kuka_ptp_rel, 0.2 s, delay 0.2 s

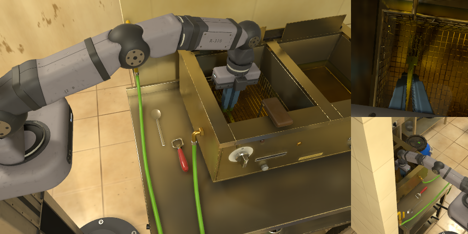R joints -10 69 37 1 77 99, 628 101 135, -5 0 -100, 100 0 -5, 11. Torso joints 930. Camera 337 -435 774, 14 64 -75, 97 -23 -2

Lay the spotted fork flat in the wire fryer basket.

PTP_REL {A1 -0.05, A2 0.02, A3 1.05, A4 0.01, A5 -1.08, A6 0.04}
GRIP(0.1)
